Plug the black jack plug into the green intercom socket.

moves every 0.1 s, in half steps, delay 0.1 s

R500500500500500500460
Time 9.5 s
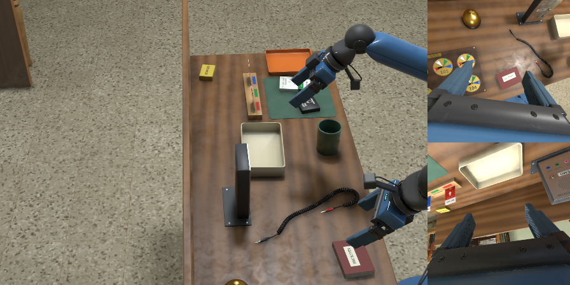C540 R547764618435576508484497401094e661737599 L569764499450581530537489592094e675737493

R497500486511486500460
R490500462526466499460
R484504439541446498460
R478510420554428498460
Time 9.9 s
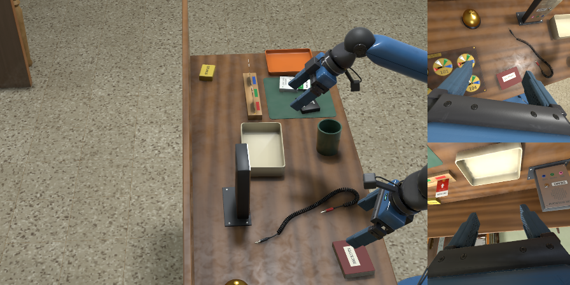C540 R545764611434575506508516402062e661737599 L569764499450581529537489592094e675737493

R477516411560420499466
R477520411563418502500
R478524413563418504500
R478528413564418504500
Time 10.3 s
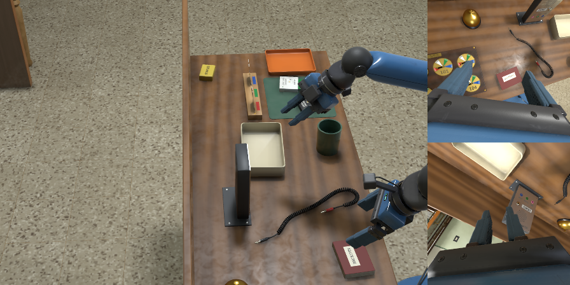C540 R540769591432573500559556442028e659737599 L569764499450581530537489592094e675737493

R478530413566420507500
R480532414566420507500
R480534416567422509500
R479536418566422511500
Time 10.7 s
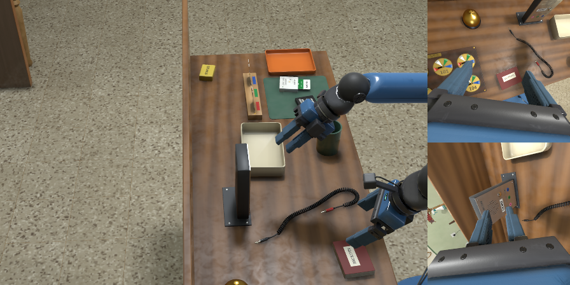C540 R535776572429570494569571517028e653737597 L569764499450581529537489592094e675737493

R479538418568422512500
R480542420567424514500
R480544420567424516500
R479544422569424516500
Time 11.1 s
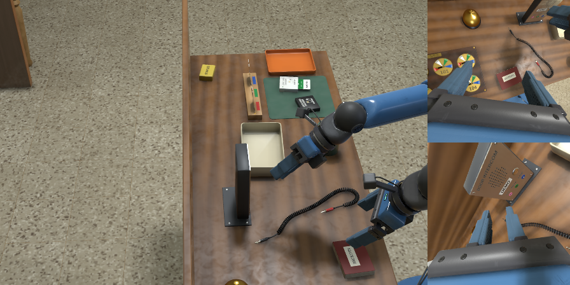C540 R530785554427567488532549581028e646736593 L569764499450581529537489592094e675737493

R481544429566430518500
R482542438558438517500
R487536455546452513500
R489528472533466510500
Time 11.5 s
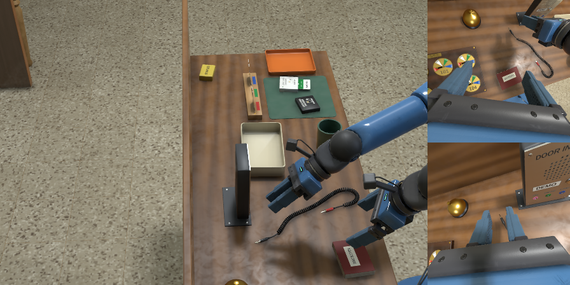C540 R526794541426565483485509599028e638733587 L569764499450581530537489592094e675737493

R495518485519480507500
R499506496508492503500
hold
hold
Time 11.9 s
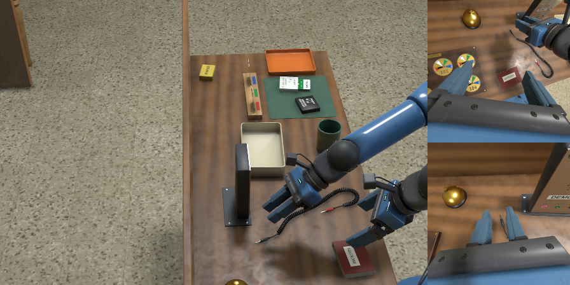C540 R526797539426564482476499597028e636733585 L569764499450581530537489592094e675737493

hold
R499504502 L500504500
R499518502e500518500 L500518500e500518500
R500536500e500536500 L500536500e500536500
R500546500e498544499 L500544500e502544501
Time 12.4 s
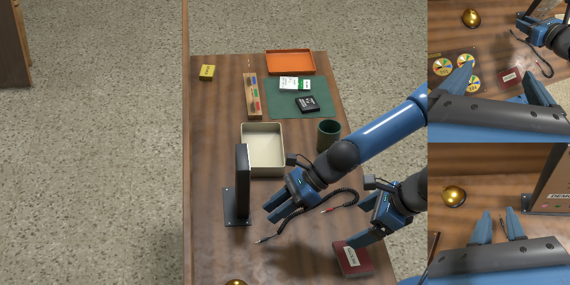C540 R526800539426564482476500597028e636737585 L569767499450581530537489592094e675741493

R498544499e498540499 L500544500e502542501
R500536500e502542501 L500538500e500540500
R500522500e504534501 L502522501e498532499
hold
